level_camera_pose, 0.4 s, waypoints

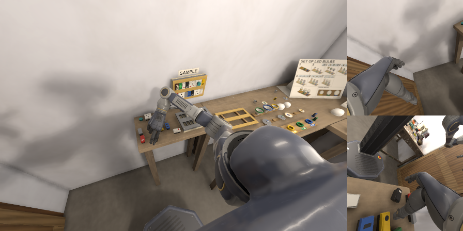R -100 538 390, -31 95 -5, -17 -10 -98, 96, tips 15 -12 123, 23 105 125, 7 105 126, -10 40 66, -21 39 60. L -467 273 29, 0 100 0, 57 0 -82, 96, tips 15 12 123, 21 -106 124, 4 -106 125, -13 -107 122, -28 -104 102. Base. Head -35 45. Camera 587, 0 70 71, 100 0 0
R475634348469595495483490402096t500500500i500500500m500500500r500500500l500500500 L383568257500600500557500418096t500500500i500500500m500500500r500500500l500500500 B500500500 E500500

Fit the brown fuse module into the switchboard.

R476631357467594503466491406068t500521501i500487501m500482500
